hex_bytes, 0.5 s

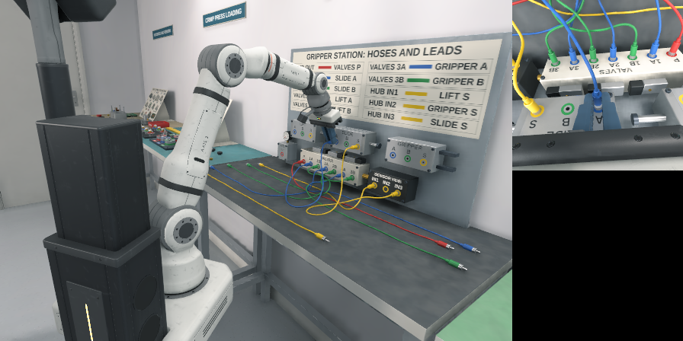R 278 224 1113, 39 88 28, -57 0 82, 11. Base. Camera 408, 1 30 95, 100 -2 0

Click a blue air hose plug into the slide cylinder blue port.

7917FE846800800800FFF800800800
